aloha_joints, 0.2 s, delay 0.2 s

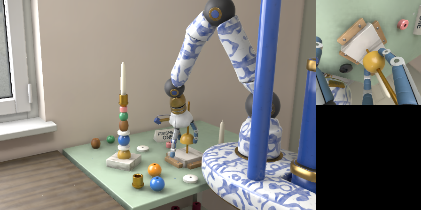R joints -58 22 -30 136 -25 30 117, 373 69 96, 16 -36 -92, 37 -84 39, 104, tips 0 -105 132, 34 16 154, -34 15 154. Torso joints 540. Base. Camera -719 966 613, 79 -55 -26, -57 -82 1
[-1.004, 0.384, -0.529, 2.367, -0.432, 0.516, 2.043, 0.73, 0.000, -0.105, 0.132, 0.034, 0.016, 0.154, -0.034, 0.015, 0.154, 0.540, 0.000, 0.000, 0.000]

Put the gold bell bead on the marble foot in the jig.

[-0.988, 0.548, -0.509, 2.371, -0.410, 0.359, 2.082, 0.63, 0.000, -0.105, 0.132, 0.020, 0.013, 0.152, -0.020, 0.013, 0.152, 0.540, 0.000, 0.000, 0.000]
